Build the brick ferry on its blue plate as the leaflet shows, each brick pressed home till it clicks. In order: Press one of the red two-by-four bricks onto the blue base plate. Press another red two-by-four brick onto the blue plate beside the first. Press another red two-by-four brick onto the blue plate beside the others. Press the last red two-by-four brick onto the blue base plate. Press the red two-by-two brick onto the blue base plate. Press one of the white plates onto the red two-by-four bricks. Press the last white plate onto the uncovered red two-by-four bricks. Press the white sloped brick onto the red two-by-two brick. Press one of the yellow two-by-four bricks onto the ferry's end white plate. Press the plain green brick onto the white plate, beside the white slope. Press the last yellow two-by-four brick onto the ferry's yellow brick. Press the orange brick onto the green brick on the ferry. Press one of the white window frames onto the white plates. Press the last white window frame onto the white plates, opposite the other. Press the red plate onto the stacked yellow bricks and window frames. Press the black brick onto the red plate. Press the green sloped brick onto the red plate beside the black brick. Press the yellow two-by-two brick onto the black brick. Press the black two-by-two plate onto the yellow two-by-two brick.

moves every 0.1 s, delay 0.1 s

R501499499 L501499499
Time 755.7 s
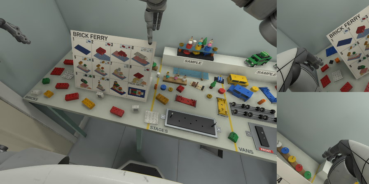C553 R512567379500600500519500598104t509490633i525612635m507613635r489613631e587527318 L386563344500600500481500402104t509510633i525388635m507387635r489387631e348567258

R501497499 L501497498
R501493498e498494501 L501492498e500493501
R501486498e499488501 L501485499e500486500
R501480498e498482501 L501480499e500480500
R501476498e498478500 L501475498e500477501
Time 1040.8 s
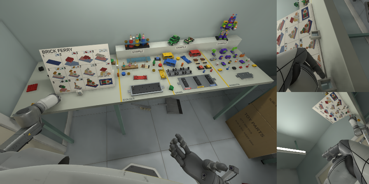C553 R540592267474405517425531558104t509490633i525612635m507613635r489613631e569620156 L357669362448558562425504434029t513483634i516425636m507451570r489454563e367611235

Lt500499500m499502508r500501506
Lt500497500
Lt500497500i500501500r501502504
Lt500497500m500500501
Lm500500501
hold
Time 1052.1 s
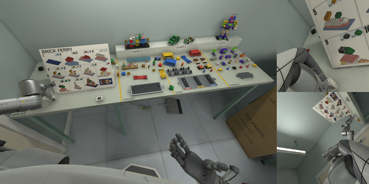C553 R540592267474405518425531558104t509490633i525612635m507613635r489613631e570620156 L354664363500600499567499425002t516464633i517439635m507453573r489456565e350565272

Lt504466484m500500497r500499497
Lt504466484m500500497
Lt504466484m500499497r500499498
Lt504465484r500499499
Lt504465484r500498499
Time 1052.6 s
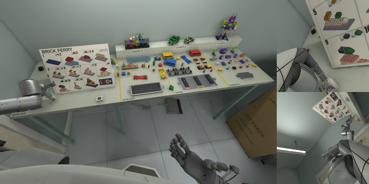C553 R540592267474405518425531558104t509490633i525612635m507613635r489613631e570620156 L354664363500600499567499425003t516464633i518439635m507452568r489454561e350565272

Lt504466484
L500497499t504466484
L501489499t504466484
L500478500t504465484
L493467504500502500500t504465484e497470501
L486461509500504500500t504466484e498464503
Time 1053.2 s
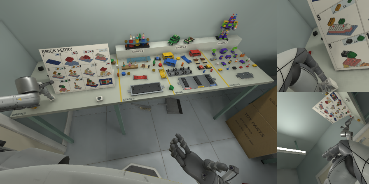C553 R540591267475405517425531558104t509490633i525612635m507613635r489613631e570620156 L353656363500600499566500424003t516464633i518439635m507452568r489453560e349558272

L475462514499506499500t504466484
L466466517499507499500t504466484
L459472516500508500500t504465484
L455477512500508500500t504465484
L453481508500508500500t504466484
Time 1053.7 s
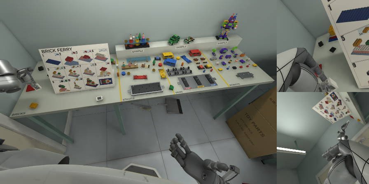C553 R540591267474405518425531558104t509490633i525612635m507613635r489613631e570620156 L333639371501600498555498416003t516464633i518439635m507452568r489453560e350544273

L453485504500508501500t504466484
L457490500500508501500t504466484
L464495497500506501500t504466484
L480497498501503501500t504465484
L494498498t504465484
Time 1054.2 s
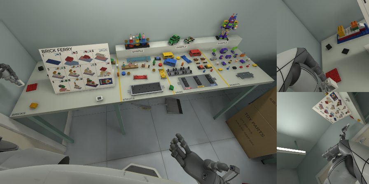C553 R540591267474405518425531558104t509490633i525612635m507613635r489613631e570620156 L313635372501600498544498410003t516464633i518439635m507452568r489453560e351544276

Lt504466484
Lt504466484
Lt504466484
Lt504466484
Lt504466484
L501499498t504466484
L501499498t504466484
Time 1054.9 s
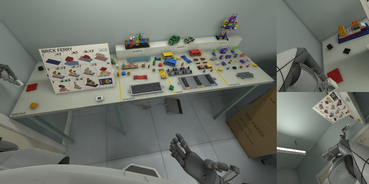C553 R540591267474405518425531558104t509490633i525612635m507613635r489613631e570620156 L313635372500600498544498410003t516464633i518439635m507452568r489453560e350544276

Lt504466484
Lt504466484
Lt504466484
Lt504466484 B502503496
Lt504466484 B508512483
Lt504466484 B516524466
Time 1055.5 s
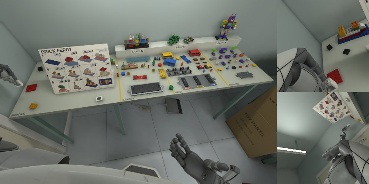C553 R540591267475405517425531559104t509490633i525612635m507613635r489613631e569620157 L312634373500600499544499410003t516464633i518439635m507452568r489453560e349544277

Lt504466484 B524535452
Lt504466484 B529542441
Lt504466484 B532546436
L501500501499500500500t504466484 B532545436
Lt504466484 B530541441
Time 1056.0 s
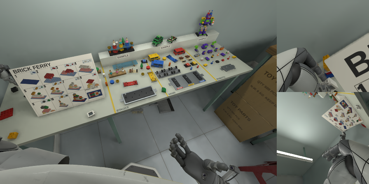C553 R540591267474405518425531558104t509490633i525612635m507613635r489613631e574620155 L313636372501600498544498410003t516464633i518439635m507452568r489453560e352544270

Lt503466484 B524533452
Lt503466484 B516523467
Lt503466484 B507511484
L502495494t503466484
Lt503466484
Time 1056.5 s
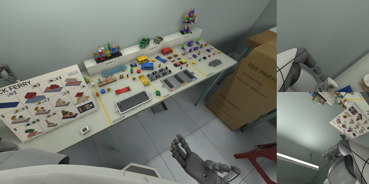C553 R541591266475405518425531558104t509490633i525612635m507613635r489613631e571619154 L313636371500600497544498410003t516464633i518439635m507452568r489453560e351543274

Lt503466484
Lt503466484
Lt503466484
Lt503466484
Lt503466484
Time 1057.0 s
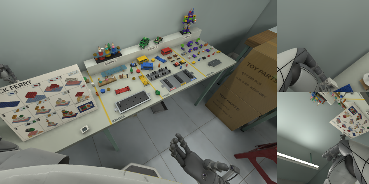C553 R540591267474405518425531558104t509490633i525612635m507613635r489613631e570620155 L313636372501600498545498410003t516464633i518439635m507452568r489453560e351544275

Lt503466484
Lt503466484
L500499499t503466484
L488500497500502500500t503466484
L472501493501505500500t503466484
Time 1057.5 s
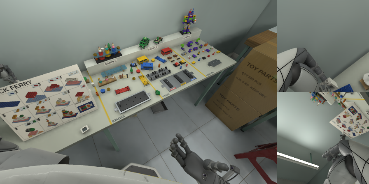C553 R540591267474405518425531558104t509490633i525612635m507613635r489613631e570620156 L312635372500600498544498410003t516464633i518439635m507452568r489453560e350544276

L464505489501507501500t503466484
L463510486501507501500t503466484
L472515488501506501500t503466484
L485519491501504501500t503466484
L495513495500502501500t503466484
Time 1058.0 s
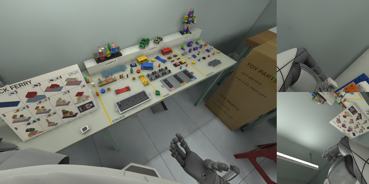C553 R540591267474405518425531558104t509490633i525612635m507613635r489613631e570620156 L295643366500600500533500406003t516464633i518439635m507452568r489453560e352557279

Lt503466484
Lt503466484
Lt503466484
L501499499t503466484
Lt503466484
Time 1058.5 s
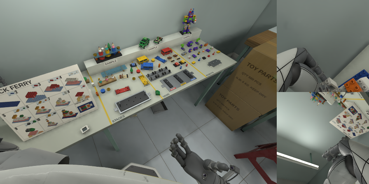C553 R540591267474405518425531558104t509490633i525612635m507613635r489613631e570620156 L294644366500600500533500406003t516464633i518439635m507452568r489453560e352559279

L501500500t503466484
L500503501500497501500t503466484
L499507502500496501500t503466484
L501510501t503466484
L501511499500499500500t503466484
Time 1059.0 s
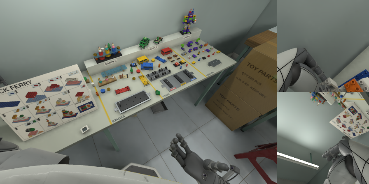C553 R540591267474405518425531558104t509490633i525612635m507613635r489613631e570620156 L294648367499600500536500407003t516464633i518439635m507452568r489453560e353561281

L500512499t503466484
L501512499t503466484
L501511499t503466484
L501508499t503466484
Lt503466484
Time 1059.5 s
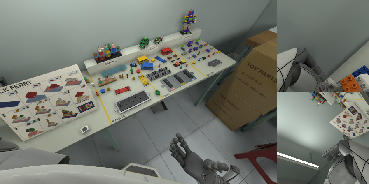C553 R540591267474405518425531558104t509490633i525612635m507613635r489613631e570620156 L293654367499600499537500407003t516464633i518439635m507452568r489453560e355567283

L501499498t503466484
Lt503466484
Lt503466484
L501498499t503466484
Lt503466484
L501498500t503466484
Lt503466484
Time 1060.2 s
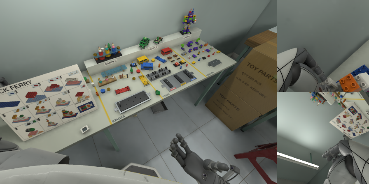C553 R540591267474405518425531558104t509490633i525612635m507613635r489613631e570620156 L293655367499600499537500407003t516464633i518439635m507452568r489453560e355568283

L501499500t503466484
L501500499t503466484
L501501499t503466484
L501503498t503466484
L501504499t503466484
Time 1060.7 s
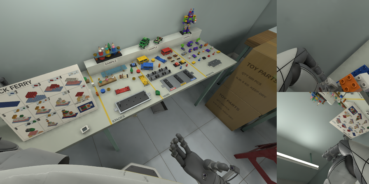C553 R540591267474405518425531558104t509490633i525612635m507613635r489613631e570620156 L293655367499600499537500407003t516464633i518439635m507452568r489453560e356569284

L502506499t503466484
L502506499t503466484
Lt503466484
Lt503466484
Lt503466484
L501503499t502470488i505530485
L501501499t501487496i502513495
L501499499t500501500i499500500
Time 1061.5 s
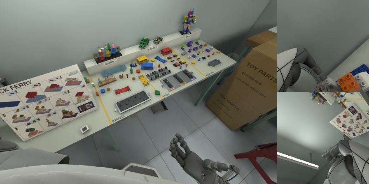C553 R540591267475405517425531558104t509490633i525612635m507613635r489613631e569620156 L293656367499600500537500407003t516464633i518439635m507452568r489453560e356571286

L501498499i499500500
Li500499500
Lt500500499
Lt500501499i500498499
Lt499505500i499493500m500500502r500501502
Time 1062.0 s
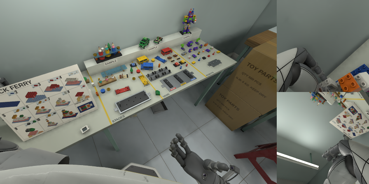C553 R540591267474405517425531558104t509490633i525612635m507613635r489613631e570620156 L293656367499600499537500407007t516467633i517437635m507452568r489453560e356570285

L501497499t499509500i499487499r500503506
L502487499t498510501i499486500m500501507r500503507
L502475499t498510500i499488500m500501504r500502507
L503462498500500502500t499510501i500490501m500500507r500501505
L506453497499500503500t499509500i500491500m500500506r500500504e490453486
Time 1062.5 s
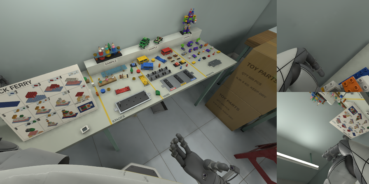C553 R540591267474405518425531558104t509490633i525612635m507613635r489613631e570620156 L293649367499600499537500407026t514479634i516421635m507453574r489456568e354565282

L510448496499500503500t499505500i500494500e493448487
L514447496499501504500
L518448495498501505500
L523449494497500506500
L529453493497500507500
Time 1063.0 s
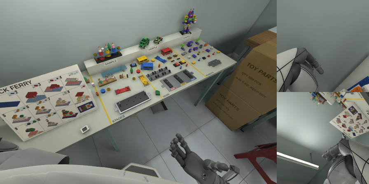C553 R540591267475405517425531558104t509490633i525612635m507613635r489613631e570620156 L301619365488599496536501407037t513486634i516413635m507453580r489456571e351532272

L534456492497501508500
L539462492496501508500
L543468492496501509500
L543477492496501509500
L539486493497501508500
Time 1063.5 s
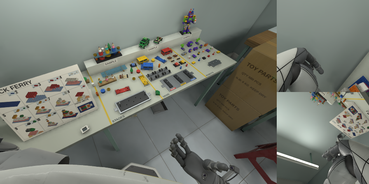C553 R540591267475405517425531559104t509490633i525612635m507613635r489613631e570620156 L320600361471595490535501406037t513486634i516413635m507453580r489456571e356511265

L525493496498500505500
L510498499499500502500
hold
hold
hold
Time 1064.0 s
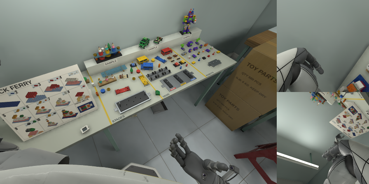C553 R540591267474405517425531558104t509490633i525612635m507613635r489613631e570620156 L327599360466593488535501406037t513486634i516413635m507453580r489456571e357509264

B500496502
L501498499 B501487507
B503476514
B504466520
B504457524
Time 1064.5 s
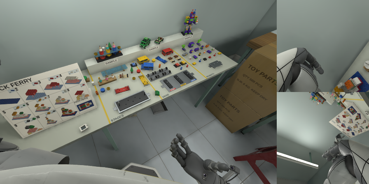C553 R541591267474405518425531559104t509490633i525612635m507613635r489613631e571620155 L328599360467594488535500406037t513486634i516413635m507453580r489456571e359508264

B505449528
B507442533
B507438536
B507436537
B508434537
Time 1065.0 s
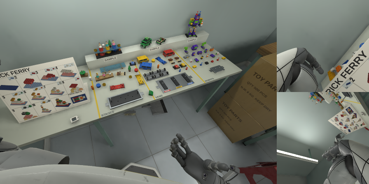C553 R541591267475405517425531559104t509490633i525612635m507613635r489613631e566620155 L327599360466593488534501406037t513486634i516413635m507453580r489456571e354509266

B508435537
B507438536
B507442533
B506448530
B505455526
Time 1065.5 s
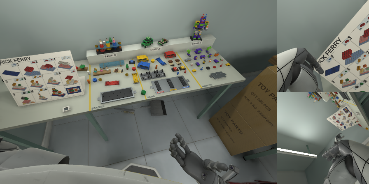C553 R540591267475405517425531558104t509490633i525612635m507613635r489613631e565620156 L326599360466593488534501406037t513486634i516413635m507453580r489456571e354509266

B504464520
B502474514
B501485509
hold
hold
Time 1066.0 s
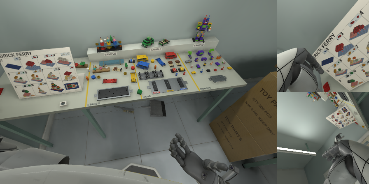C553 R540591267475405517425531558104t509490633i525612635m507613635r489613631e568620156 L326598360466593488535501406037t513486634i516413635m507453580r489456571e356509264

hold
hold
hold
L519498496499500504500
L533502495498500507500
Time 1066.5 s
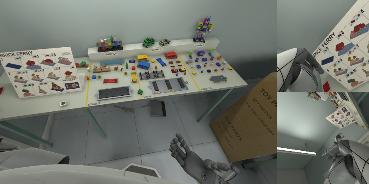C553 R540591267474405518425531558104t509490633i525612635m507613635r489613631e570620156 L327599360466593488535501406037t513486634i516413635m507453580r489456571e357509264

L542508495497501509500
L545515494496501509500
L545521494496501509500
L543526495496500509500
L540530496497500509500
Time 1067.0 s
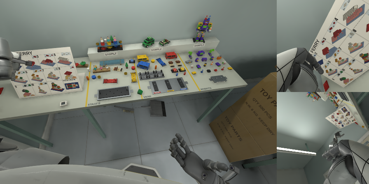C553 R540591267474405517425531558104t509490633i525612635m507613635r489613631e569620156 L352608357449584483533501406037t513486634i516413635m507453580r489456571e352523270

L537534497497501508500
L533538497497501507500
L530541497498500506500
L526543497498500506500
L523544498498500505500e511552518
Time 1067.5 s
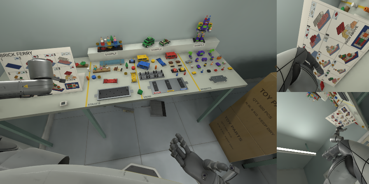C553 R540591267474405518425531558104t509490633i525612635m507613635r489613631e570620156 L367627356439577480533501405037t513486634i516413635m507453580r489456571e351551278

L520545499498500505500e513547516
L516546499498501504500
L511544498499501503500
L507540498500500503500
L504532498500500502500
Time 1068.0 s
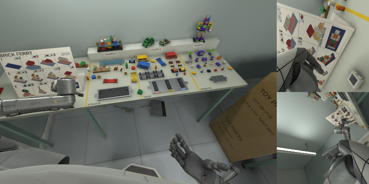C553 R540591267474405518425531558104t509490633i525612635m507613635r489613631e569620156 L375653355433571478532501405037t513486634i516413635m507453580r489456571e359580286

L502524499
L501513499
hold
L501499499
hold
L500500499t500498500i500502500
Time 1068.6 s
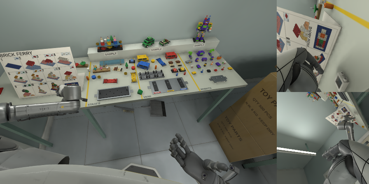C553 R540591267474405518425531558104t509490633i525612635m507613635r489613631e569620156 L376660355433570478532501405037t513486634i516413635m507453580r489456571e361585286

L500506498t501495500i500505500
L501512498e503504502
L501516498499500499500i500505500
L501518499i500505500
L501515499500501500500t500498500
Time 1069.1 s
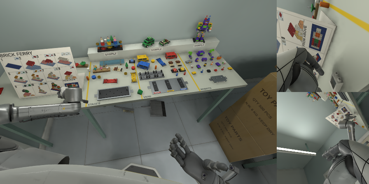C553 R540591267474405518425531558104t509490633i525612635m507613635r489613631e569620156 L376667355433571477532500405029t513481634i516419635m507453580r489456571e363589287

L501510498t500497500i500505500
L501505498t500497500i500504500
Lt501497500i500504500
Lt501496500i500504500
Li500504500
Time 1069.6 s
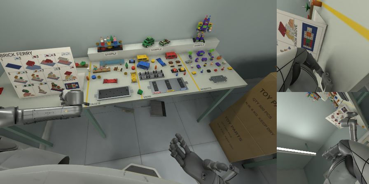C553 R540591267474405518425531558104t509490633i525612635m507613635r489613631e569620156 L376671355433571478531500405022t514477634i516425635m507453580r489456571e364591287

Lt501497500i500505500
Lt501497500i500505500
Lt500497500i500505500
Lt500493499i501507498
Lt502479495i504520493m500500497r500500497
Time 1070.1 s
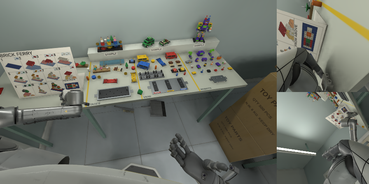C553 R540591267474405518425531558104t509490633i525612635m507613635r489613631e569620156 L376671355433571478531500405018t514475634i516429636m507453580r489456571e364591287

Lt504466488i506532486
Lt504463486i506533484m500500496r500500497
Lt504462485i506535483m500500497r500500497
L501497499t504463486i507535484m500500497r500500497
L501488499t504463486m500500497r500500497
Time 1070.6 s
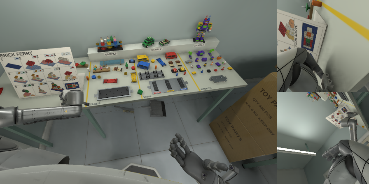C553 R540591267474405518425531558104t509490633i525612635m507613635r489613631e569620156 L376671355433571478531500405014t515472634i516431635m507452575r489456567e364590287

L500480500501500499500t504463486m500500497r500499497
L498482501503499493500t504463485m500500497r500499497
L496488502505499487500t504463485m500500497r500499497
L495492502505500484500t504463485m500500497r500499497
L495494502506500483500t504463485m500500497
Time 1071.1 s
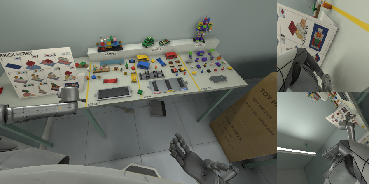C553 R540591267474405518425531558104t509490633i525612635m507613635r489613631e569620156 L375665356443580481532500405014t515472634i516431635m507452570r489455562e358582282

L495494503506500482500t504463485i507535483m500499498r500499498
L496495503506500482500t504463485r500499499e487475485
L496496503506500483500t504464485e489476487
L495496502506499483500t504464485
L495496501507499482500t504464485
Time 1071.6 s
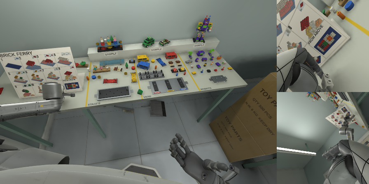C553 R540591267474405517425531558104t509490633i525612635m507613635r489613631e570620156 L373663358472596490532500405015t515472634i516431635m507451568r489453560e352569274

L495497501507500482500t504464486
L495497501506500482500t504464486
L495497500506500482500t504464486
L496498500506500483500t504463486
L497498500506500483500t504463486
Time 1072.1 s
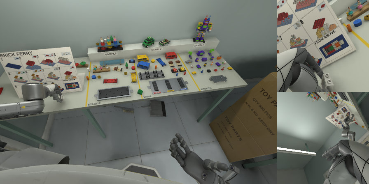C553 R540591267474405517425531558104t509490633i525612635m507613635r489613631e570620156 L372662360503600500533500406015t515472634i516431635m507451568r489453560e349564268

L497498499507500482500t503463486
L497498499507499482500t503463485
L497499498506499483500t503463485
L497500498506500483500t503463485
L498501498506500482500t503463485
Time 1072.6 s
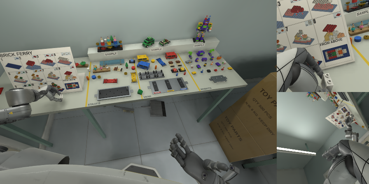C553 R540591267474405517425531558104t509490633i525612635m507613635r489613631e570620156 L372662360538592513533499406015t515472634i516431635m507451568r489453560e348569257

L498501498506500483500t503463485
L499502498506500484500t503463485
L500504498506499485500t503463485
L500509499505499489500t503463485
L500513499503500493500t503463485
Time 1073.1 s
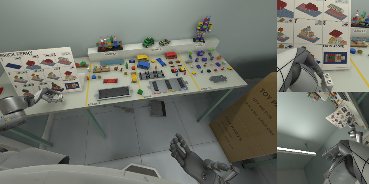C553 R540591267474405517425531558104t509490633i525612635m507613635r489613631e570620156 L372662360562576521533499406015t515472634i516431635m507451568r489453560e349577253

L501512500t503463485
L501509499t503463485
L501506499t503463485
L501504499t503463485
Lt503463485
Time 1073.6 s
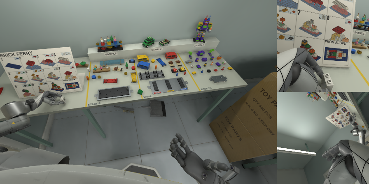C553 R540591267474405518425531558104t509490633i525612635m507613635r489613631e570620156 L372668360566571523533500406015t515472634i516431635m507451568r489453560e352584253

Lt503463485
Lt503463485
Lt503463485
Lt502472491i505527489
Lt500490498i501510498
Lt500501500i499500500
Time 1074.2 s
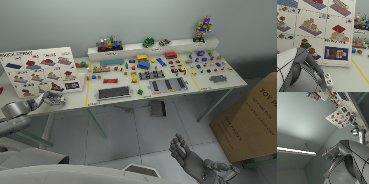C553 R540591267474405517425531558104t509490633i525612635m507613635r489613631e570620156 L372669360566571523533500406015t515473634i518431636m507451568r489453560e352584253

Li499499500
Li500500499
Lt500500499i500500499
Lt500502500i500498500
Lt499505500i499493500m500501503r500501503
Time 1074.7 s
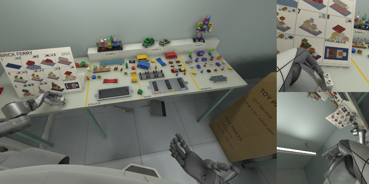C553 R540591267474405517425531558104t509490633i525612635m507613635r489613631e570620156 L372669360566571523533500406019t514475633i517428635m507451568r489453560e352584253

Lt499507500i500489500m499501506r500501505
Lt499504500i499492500m499500506r500501506
Li500496500m499500507r500501506
Lm500500506r500501505
Lt500499500m500501505r500502505
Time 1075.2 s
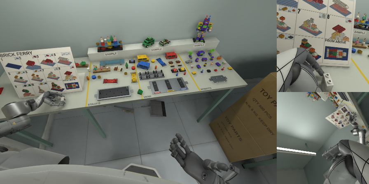C553 R540591267474405517425531558104t509490633i525612635m507613635r489613631e570620156 L372669360566571523533500406029t513481634i516419635m506453577r489455568e352584253

Lm500500502
L500498500m500500501
Lm500500501
hold
L501499499
L501498499
L501492499
